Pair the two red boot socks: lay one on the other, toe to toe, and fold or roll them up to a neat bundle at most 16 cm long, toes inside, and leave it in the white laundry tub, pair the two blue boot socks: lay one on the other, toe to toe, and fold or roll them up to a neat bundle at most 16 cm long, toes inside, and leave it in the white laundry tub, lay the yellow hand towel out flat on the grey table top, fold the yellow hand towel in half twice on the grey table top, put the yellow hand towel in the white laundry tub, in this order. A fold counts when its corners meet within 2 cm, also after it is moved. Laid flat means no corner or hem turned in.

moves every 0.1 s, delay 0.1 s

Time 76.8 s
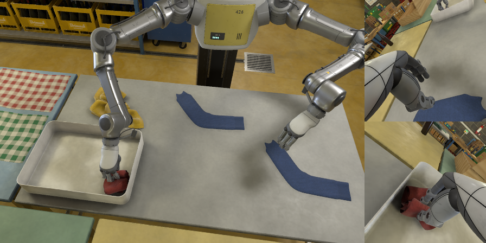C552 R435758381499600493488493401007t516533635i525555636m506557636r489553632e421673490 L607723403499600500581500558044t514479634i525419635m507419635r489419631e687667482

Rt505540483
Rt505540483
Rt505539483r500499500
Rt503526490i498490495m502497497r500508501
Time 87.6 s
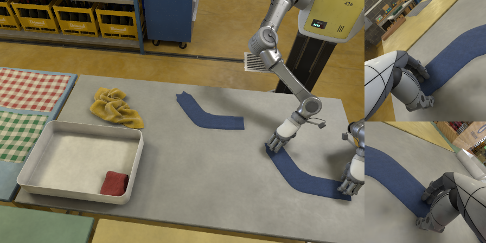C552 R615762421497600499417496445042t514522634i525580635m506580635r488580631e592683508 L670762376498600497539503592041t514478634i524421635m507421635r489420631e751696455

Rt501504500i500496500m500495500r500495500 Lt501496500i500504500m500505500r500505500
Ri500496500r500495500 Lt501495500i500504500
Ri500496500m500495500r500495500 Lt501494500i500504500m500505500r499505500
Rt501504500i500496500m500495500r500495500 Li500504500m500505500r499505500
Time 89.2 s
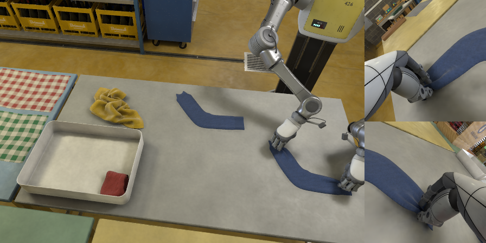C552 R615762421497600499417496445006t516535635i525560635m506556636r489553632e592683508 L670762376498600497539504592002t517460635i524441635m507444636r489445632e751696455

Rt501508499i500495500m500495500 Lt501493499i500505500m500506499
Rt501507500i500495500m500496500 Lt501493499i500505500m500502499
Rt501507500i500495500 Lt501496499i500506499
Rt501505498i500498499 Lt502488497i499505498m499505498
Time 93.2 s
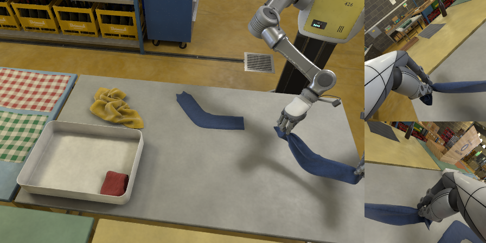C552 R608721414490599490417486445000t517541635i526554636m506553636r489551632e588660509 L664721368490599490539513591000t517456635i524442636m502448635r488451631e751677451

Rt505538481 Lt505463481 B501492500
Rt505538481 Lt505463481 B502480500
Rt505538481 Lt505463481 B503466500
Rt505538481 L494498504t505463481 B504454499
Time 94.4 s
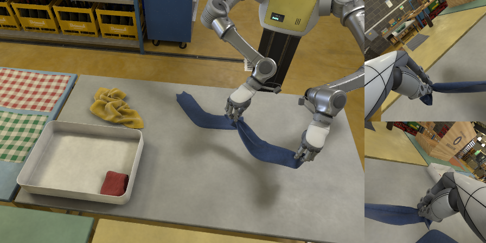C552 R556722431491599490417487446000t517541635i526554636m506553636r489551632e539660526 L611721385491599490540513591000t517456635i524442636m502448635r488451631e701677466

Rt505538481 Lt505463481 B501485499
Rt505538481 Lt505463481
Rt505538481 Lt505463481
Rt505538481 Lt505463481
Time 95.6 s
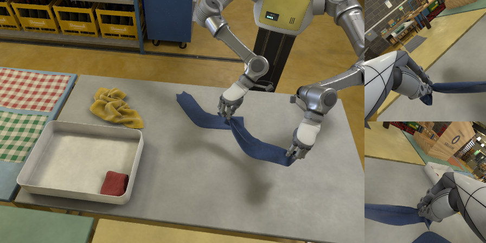C552 R551721432490599490417486446000t517541635i526554636m506553636r489551632e531660528 L606721387490599490540513591000t517456635i524442636m502448635r488451631e693677469

R497499505t505538481 L498499505t505463481
R489499517500499500500t505538481 L491498519500499500500t505463481
R480499531500498500500t505538481 L483498533500498500500t505463481
R472499542500498500500t505538481 L476498545500498500500t505463481
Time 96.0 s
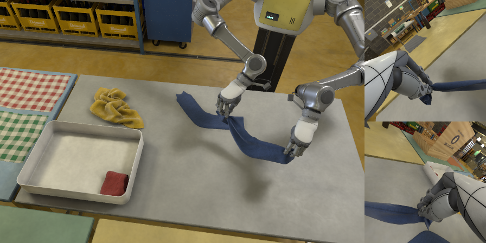C552 R547721438490599490418486445000t517541635i526554636m506553636r489551632e524659533 L602721393490599490538513591000t517456635i524442636m502448635r488451631e694678469

R467499548500498500500t505538481e460493536 L473499552500498500500t505463481
R466499549500498499500t505538481e460492540 L473500554500497500500t505463481e489505500
R467499549501497499500t505538481e462493544 L473500553500497499500t505463481
R467500549501497500500t505538481e465496546 L472499552501497499500t505463481
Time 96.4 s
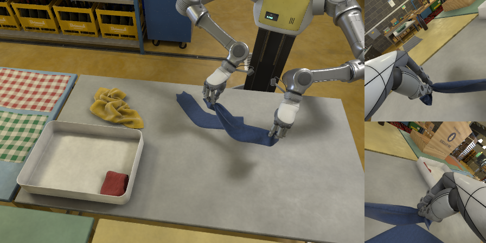C552 R535721456491599489419486443000t517541635i526554636m506553636r489551632e510656546 L592721412490599489535514593000t517456635i524442636m502448635r488451631e693680469

R466500550501498500500t505538481e469497547 L472500553501497500500t505463481
R467499549501498500500t505538481e472495549 L473499553501497500500t505463481
R467500549501498500500t505538481e474495553 L473500554t505463481
R467500549501498500500t505538481e478496554 L473500553500498499500t505463481
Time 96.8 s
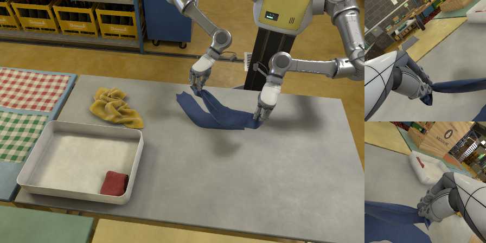C552 R518721479491599489422486439000t517541635i526554636m506553636r489551632e494653572 L579721437491599489531513594000t517456635i524442636m502448635r488451631e681682469

R469499547500497500500t505538481e483493554 L474499551500497499500t505463481
R474498540t505538481e488494547 L478499544500497500500t505463481
R480500532501499500500t505538481e493496535 L484500534501498500500t505463481
R490499517t505538481e497497518 L493499518t505463481
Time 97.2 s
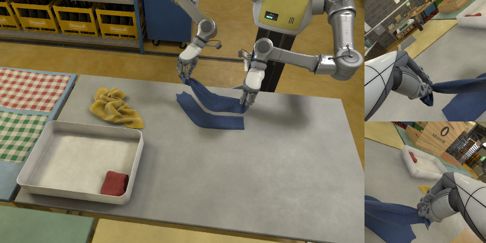C552 R506721496492599488424486437000t517541635i526554636m506553636r489551632e488651593 L569721456492599488527514595000t517456635i524442636m502448635r488451631e669684472

Rt505538481e499501504 L499499505t505463481
Rt505538481 Lt505463481
Rt505538481 Lt505463481
Rt505538481 Lt505463481
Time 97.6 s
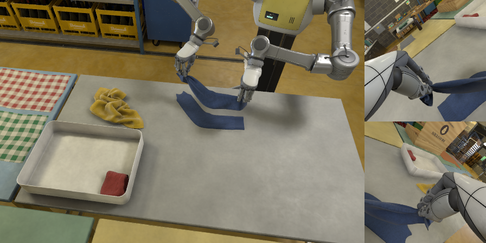C552 R506721497491599489424486437000t517541635i526554636m506553636r489551632e487651595 L568721457492599489527513595000t517456635i524442636m502448635r488451631e667684472

Rt505538481 Lt505463481
Rt505538481 Lt505463481
Rt505538481 L502499500t505463481
R503499500t505538481 Lt505463481
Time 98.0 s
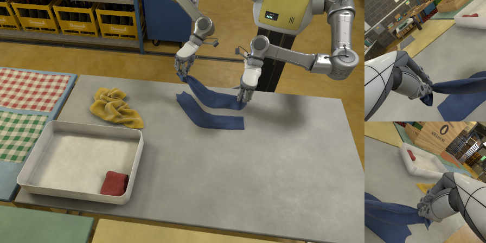C552 R505721497492599489424486437000t517541635i526554636m506553636r489551632e487651595 L568721457492599489527513595000t517456635i524442636m502448635r488451631e667684472

Rt505538481 Lt505463481
Rt505538481 Lt505463481
Rt505538481 Lt505463481
Rt505538481 Lt505463481
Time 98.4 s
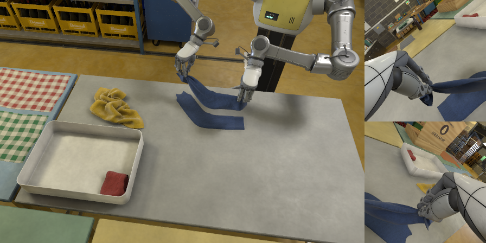C552 R506721497491599489424486437000t517541635i526554636m506553636r489551632e487651595 L568721457492599489527513595000t517456635i524442636m502448635r488451631e667684472

Rt505538481 Lt505463481
Rt505538481 Lt505463481
Rt505538481 Lt505463481
Rt505538481 Lt505463481
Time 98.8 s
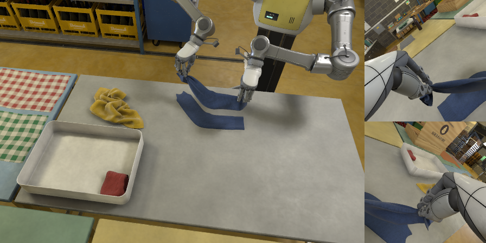C552 R506721497491599489424486437000t517541635i526554636m506553636r489551632e487651595 L568721457492599489527513595000t517456635i524442636m502448635r488451631e667684472

R499499498499499500500t505538481 L500499497499500501500t505463481
R493499487497499502500t505538481 L494500488497500502500t505463481
R486501475494499504500t505538481 L487502477494499504500t505463481
R480503463491499505500t505538481e503513479 L480503465491499506500t505463481
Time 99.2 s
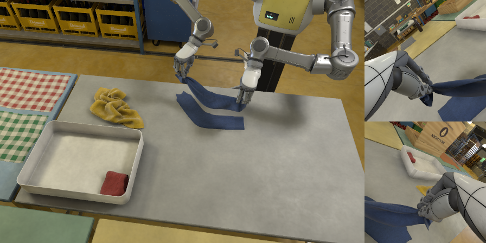C552 R504721493490599486425483437000t517541635i526554636m506553636r489551632e487652594 L566721453490599486527516595000t517456635i524442636m502448635r488451631e667684472

R477507458490499506500t505538481e503516477 L477507460490499506500t505463481
R480515464491499506500t505538481 L481516466491499506500t505463481
R489524479494499504500t505538481 L490524481494499505500t505463481
R504529504499500500500t505538481 L505530505500500501500t505463481e502517504
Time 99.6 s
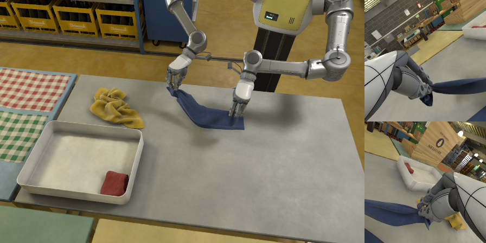C552 R494727477483595475427471438000t517541635i526554636m506553636r489551632e489658586 L557727438484595474524529593000t517456635i524442636m502448635r488451631e662687474

R516530523505500497500t505538481 L516531524505500497500t505463481e508515502
R520530531508500495500t505538481 L521530531508500495500t505463481e509515502
R519532530509500494500t505538481 L520532530510500494500t505463481e507516503
R516535525510500494500t505538481 L516536524510500494500t505463481e504516504
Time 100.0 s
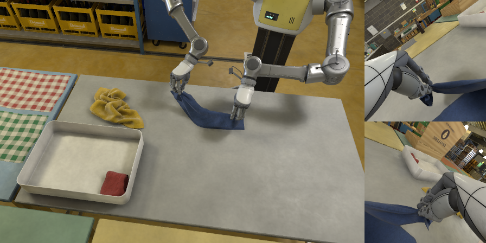C552 R500740486488598482426479436000t517541635i526554636m506553636r489551632e488664586 L563740447488598482525521595000t517456635i524442636m502448635r488451631e665694475

R514537521510500494500t505538481 L514538520509500494500t505463481e502517505
R513534517509500494500t505538481 L513535518509500494500t505463481e501515505
R511529516508500495500t505538481 L511528517508500495500t505463481e500512505
R509519512506500496500t505538481 L508519513507500496500t505463481
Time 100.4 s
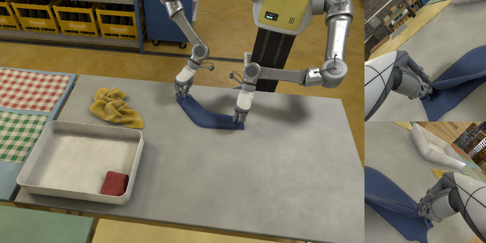C552 R506756495497600495425494435000t517541635i526553636m506553636r489551632e488668586 L568756456496600495526506596000t517456635i524442636m502448635r488451631e667701477

R506510507504500498500t505538481 L505511508504500497500t505463481
R503504504t505538481 L503504503502500499500t505463481
Rt505538481 Lt505463481
Rt505538481 L502499500t505463481
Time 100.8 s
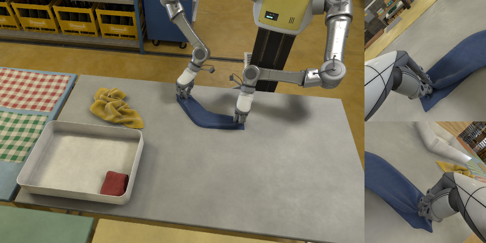C552 R508760498499600500425499434000t517542635i526553636m506553636r489551632e488670585 L570760459499600500526500597000t517456635i524442636m502448635r488451631e667703478

Rt505538481 Lt505463481
Rt505538481 L501499501t505463481
R501499500t505538481 Lt505463481
Rt505538481 Lt505463481
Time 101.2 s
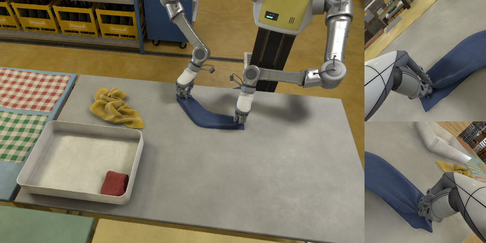C552 R508760498499600500425499434000t517542635i526553636m506553636r489551632e488670585 L570760459499600500526500597000t517456635i524442636m502448635r488451631e667704478

R501499499t505538481 Lt505463481
Rt505538481 Lt505463481
Rt505538481 Lt505463481
Rt505538481 Lt505463481
